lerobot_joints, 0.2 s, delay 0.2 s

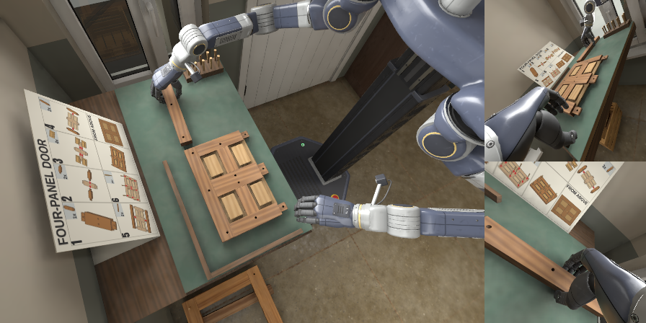R joints 59 56 -71 78 44 -62 15, 595 -350 36, 0 0 -100, 100 -4 0, 37, tips 15 19 125, 21 72 125, 4 72 125, -13 73 122, -27 76 110. L joints 105 80 -116 129 88 -24 -27, 358 213 95, 24 -20 -95, -73 61 -31, 46, tips 15 -16 124, 21 -78 126, 4 -77 126, -13 -78 122, -28 -80 109. Torso joints 540. Base. Camera 657 256 825, -23 -32 -92, -90 42 8
{"right_j1.pos": 58.8, "right_j2.pos": 56.2, "right_j3.pos": -71.3, "right_j4.pos": 77.9, "right_j5.pos": 44.0, "right_j6.pos": -62.0, "right_j7.pos": 14.7, "right_grip.pos": 39, "right_thumb_x.pos": 15.3, "right_thumb_y.pos": 19.4, "right_thumb_z.pos": 124.6, "right_index_x.pos": 20.8, "right_index_y.pos": 71.9, "right_index_z.pos": 125.5, "right_middle_x.pos": 4.2, "right_middle_y.pos": 71.6, "right_middle_z.pos": 125.5, "right_ring_x.pos": -12.8, "right_ring_y.pos": 72.5, "right_ring_z.pos": 121.8, "right_little_x.pos": -27.3, "right_little_y.pos": 75.6, "right_little_z.pos": 109.5, "left_j1.pos": 105.3, "left_j2.pos": 80.1, "left_j3.pos": -115.9, "left_j4.pos": 129.0, "left_j5.pos": 87.6, "left_j6.pos": -24.0, "left_j7.pos": -26.6, "left_grip.pos": 48, "left_thumb_x.pos": 15.1, "left_thumb_y.pos": -16.2, "left_thumb_z.pos": 124.5, "left_index_x.pos": 21.1, "left_index_y.pos": -77.6, "left_index_z.pos": 125.8, "left_middle_x.pos": 3.6, "left_middle_y.pos": -77.0, "left_middle_z.pos": 125.8, "left_ring_x.pos": -12.8, "left_ring_y.pos": -78.3, "left_ring_z.pos": 122.0, "left_little_x.pos": -27.7, "left_little_y.pos": -79.6, "left_little_z.pos": 109.2, "t1.pos": 540.3, "forward.pos": 0.0, "left.pos": 0.0, "turn_left.pos": 0.0}

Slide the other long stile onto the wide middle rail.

{"right_j1.pos": 58.8, "right_j2.pos": 56.8, "right_j3.pos": -71.0, "right_j4.pos": 78.5, "right_j5.pos": 44.2, "right_j6.pos": -62.9, "right_j7.pos": 15.0, "right_grip.pos": 19, "right_thumb_x.pos": 18.3, "right_thumb_y.pos": 54.9, "right_thumb_z.pos": 112.9, "right_index_x.pos": 20.5, "right_index_y.pos": 53.5, "right_index_z.pos": 120.2, "right_middle_x.pos": 4.1, "right_middle_y.pos": 62.4, "right_middle_z.pos": 122.1, "right_ring_x.pos": -12.2, "right_ring_y.pos": 67.4, "right_ring_z.pos": 120.8, "right_little_x.pos": -27.3, "right_little_y.pos": 69.2, "right_little_z.pos": 109.5, "left_j1.pos": 105.1, "left_j2.pos": 80.6, "left_j3.pos": -116.0, "left_j4.pos": 129.0, "left_j5.pos": 87.9, "left_j6.pos": -23.5, "left_j7.pos": -26.5, "left_grip.pos": 48, "left_thumb_x.pos": 15.3, "left_thumb_y.pos": -15.7, "left_thumb_z.pos": 124.5, "left_index_x.pos": 21.1, "left_index_y.pos": -77.5, "left_index_z.pos": 125.6, "left_middle_x.pos": 3.6, "left_middle_y.pos": -77.0, "left_middle_z.pos": 125.8, "left_ring_x.pos": -12.8, "left_ring_y.pos": -79.0, "left_ring_z.pos": 121.9, "left_little_x.pos": -27.7, "left_little_y.pos": -79.3, "left_little_z.pos": 109.1, "t1.pos": 539.8, "forward.pos": 0.1, "left.pos": 0.0, "turn_left.pos": 0.0}
